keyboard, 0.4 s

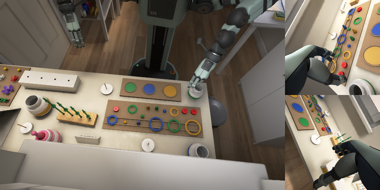R -292 515 584, 0 100 -1, 30 -1 -95, 81, tips 13 -10 103, 18 89 104, 3 90 105, -11 90 102. L 253 561 375, 0 100 0, 58 0 82, 54, tips 13 -10 105, 20 -80 107, 5 -73 105, -9 -34 55. Base. Camera 1478, 2 88 47, 100 -2 0

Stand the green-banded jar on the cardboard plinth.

R> d1 f1 w2 L> d43 f49 w14 e6 z10 thumb 0 6 0 index 0 2 -2 middle 0 -3 0 ring 0 0 1
